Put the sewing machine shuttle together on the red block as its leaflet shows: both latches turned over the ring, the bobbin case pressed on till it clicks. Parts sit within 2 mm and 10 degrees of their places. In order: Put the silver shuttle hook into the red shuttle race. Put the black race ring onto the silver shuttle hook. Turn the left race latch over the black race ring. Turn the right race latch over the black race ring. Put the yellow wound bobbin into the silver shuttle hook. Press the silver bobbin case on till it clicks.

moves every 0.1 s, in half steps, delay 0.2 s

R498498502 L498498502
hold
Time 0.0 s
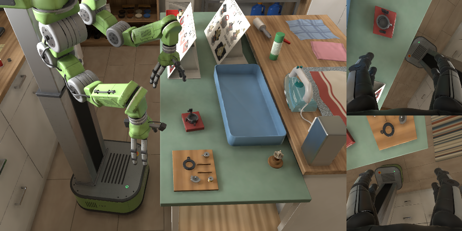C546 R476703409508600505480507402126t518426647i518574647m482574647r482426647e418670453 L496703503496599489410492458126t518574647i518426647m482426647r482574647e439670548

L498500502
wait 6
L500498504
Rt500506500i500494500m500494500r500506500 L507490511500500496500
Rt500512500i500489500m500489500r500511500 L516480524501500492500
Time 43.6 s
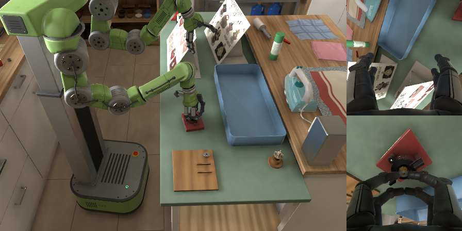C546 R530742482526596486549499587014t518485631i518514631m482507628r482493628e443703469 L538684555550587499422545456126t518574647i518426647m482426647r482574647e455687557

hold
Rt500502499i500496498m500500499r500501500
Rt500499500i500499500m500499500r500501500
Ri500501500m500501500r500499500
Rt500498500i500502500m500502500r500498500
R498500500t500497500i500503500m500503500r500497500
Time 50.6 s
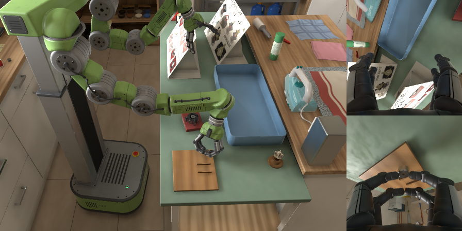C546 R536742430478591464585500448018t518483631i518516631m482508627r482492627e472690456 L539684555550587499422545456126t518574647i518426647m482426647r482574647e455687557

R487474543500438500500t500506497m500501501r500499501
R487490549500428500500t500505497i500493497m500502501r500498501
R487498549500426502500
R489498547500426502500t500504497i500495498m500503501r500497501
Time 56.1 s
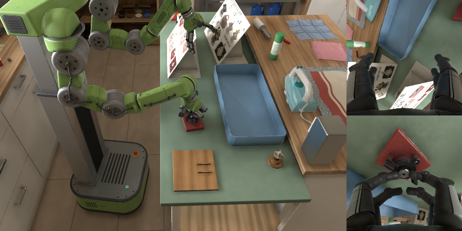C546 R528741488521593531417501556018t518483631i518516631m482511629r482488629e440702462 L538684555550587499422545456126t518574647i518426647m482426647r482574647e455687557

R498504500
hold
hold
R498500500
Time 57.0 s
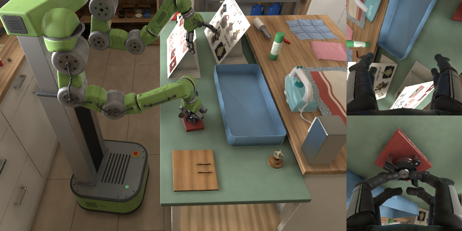C546 R528742488521593531417501556018t518483631i518516631m482511629r482488629e440703462 L538684555550587499422545456126t518574647i518426647m482426647r482574647e455687557

R498512500i500493497m500499500r500502500
R498516500t500505497i500491496m500497498r500503499
R498518500t500507497i500489496m500495498r500505498
Rt500508497i500487495m500494497r500506497
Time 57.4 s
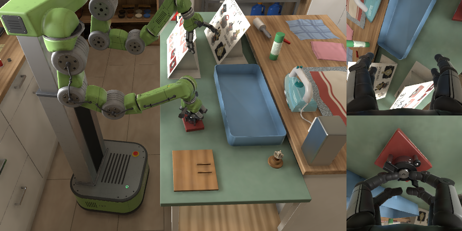C546 R528743488522593531417501556018t518483631i518517631m482511629r482488629e440703462 L538684555550586499422545456126t518574647i518426647m482426647r482574647e455687557

Rt500510496i500485494m500493496r500507496
Rm500495497
Rt500509496m500497498r500503498
Rt500508497i500487495m500498499r500502499
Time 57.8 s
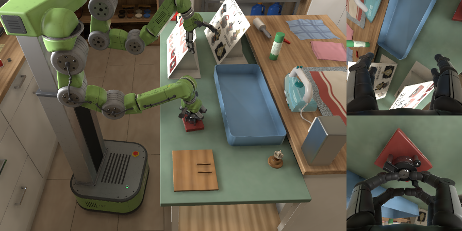C546 R528743488522593530417501556018t518483630i518517630m482506627r482494626e440703462 L538684555550586499422545456126t518574647i518426647m482426647r482574647e455687557

R496510498i500488496m500499500r500501500
R496506498t500507497i500489496r500500501
R496500500t500506498i500490497m500501501r500499501
R496496500i500491497r500499501
R496492500t500503499i500494499m500504502r500496502
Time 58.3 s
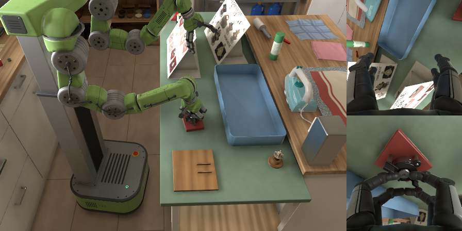C546 R528743488521593530417501556018t518483630i518517630m482507627r482493627e440703462 L538684555550587499422545456126t518574647i518426647m482426647r482574647e455687557

R498490500i500496499m500505502r500495502
R498490500t500502499m500505502r500495502
hold
Rt500503498m500501500r500499500
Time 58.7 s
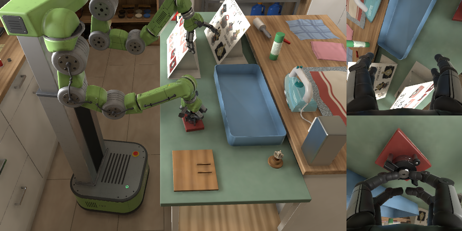C546 R528742488521593531417501556018t518483631i518517632m482510629r482489629e440703462 L538684555550587499422545456126t518574647i518426647m482426647r482574647e455687557

Rt500504498i500494497m500499499r500501499
hold
hold
R498490500i500493497m500499500r500502500
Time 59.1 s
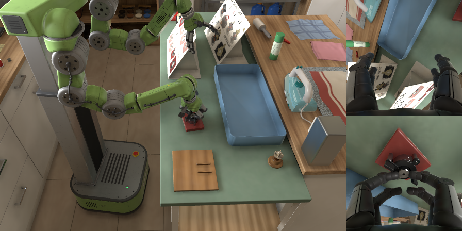C546 R528741488521593531417501556018t518483631i518516632m482512629r482488629e440702462 L538684555550587499422545456126t518574647i518426647m482426647r482574647e455687557

R498480500m500499500
R498472500
R498466500
R498458500i500494497r500499500
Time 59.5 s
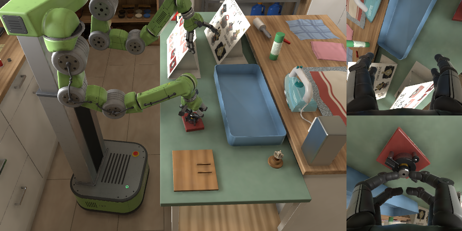C546 R528739488522593531417501556018t518483631i518516632m482511629r482490629e440702462 L538684555550587499422545456126t518574647i518426647m482426647r482574647e455686557

R498456500
R498466500m500501500
R500480500
hold
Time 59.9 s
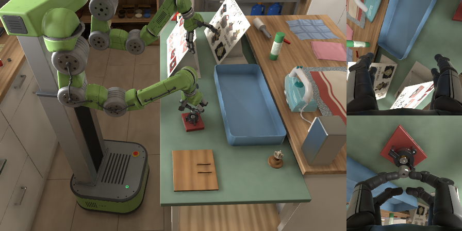C546 R528730488522593531417501556018t518483631i518516632m482511629r482489629e442699462 L538684555550587499422545456126t518574647i518426647m482426647r482574647e455687557

R498496500
hold
hold
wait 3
R498512500500500502500
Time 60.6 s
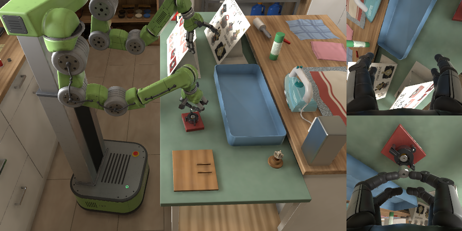C546 R528729488522593531417501556018t518483631i518516632m482511629r482489629e442698462 L538684555550587499422545456126t518574647i518426647m482426647r482574647e455687557

R498526500498498504500
R498536500
R498538500498500502500
R498534500500500502500
R498524500
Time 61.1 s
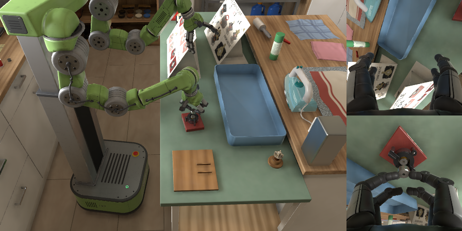C546 R528734488519593530417500555018t518483631i518516632m482511629r482489629e443699462 L538684555550587499422545456126t518574647i518426647m482426647r482574647e455687557

R498514498500500500500
R498506498
R498504500
R498504500
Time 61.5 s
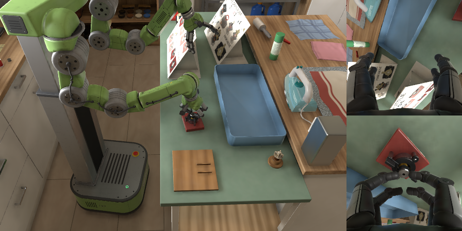C546 R528739488518594530417499555018t518483631i518516632m482511629r482489629e442701462 L538684555550587499422545456126t518574647i518426647m482426647r482574647e455687557

R498504500
R498504500
hold
R498500500
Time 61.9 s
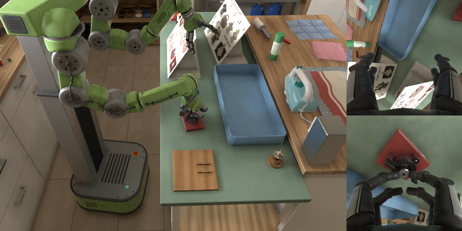C546 R528741488518594530417499555018t518483631i518516632m482511629r482489629e442701462 L538684555550587499422545456126t518574647i518426647m482426647r482574647e455687557

R498500500
R498502500
R498502500
R498502500
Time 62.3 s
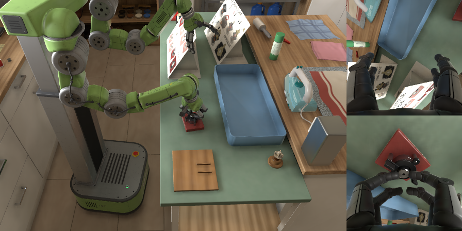C546 R528741488518594530417499555018t518483631i518516632m482511629r482489629e442702462 L538684555550587499422545456126t518574647i518426647m482426647r482574647e455687557

R498502500
R498502500
R498502500
hold
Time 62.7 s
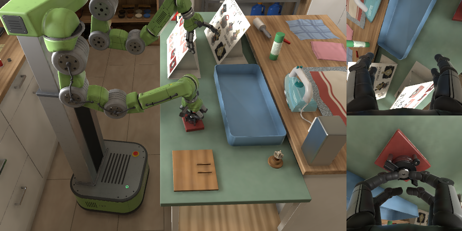C546 R528742488518594530417499555018t518483631i518516632m482511629r482489629e442702462 L538684555550587499422545456126t518574647i518426647m482426647r482574647e455687557

hold
hold
R498502500
R498506500
R498508500
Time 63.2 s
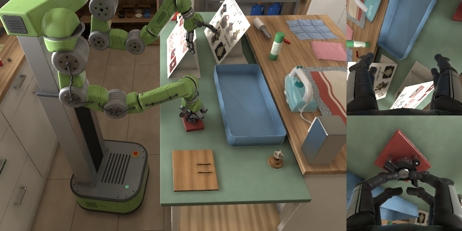C546 R528742488518594530417499555018t518483631i518516632m482511629r482489629e441702462 L538684555550587499422545456126t518574647i518426647m482426647r482574647e455687557

R498510500i500493496m500499499r500501499
R498512500t500505498i500491496m500497499r500502499
R498516500t500506497i500489495m500496498r500504498
R498518500t500508497i500487494m500494497r500506497
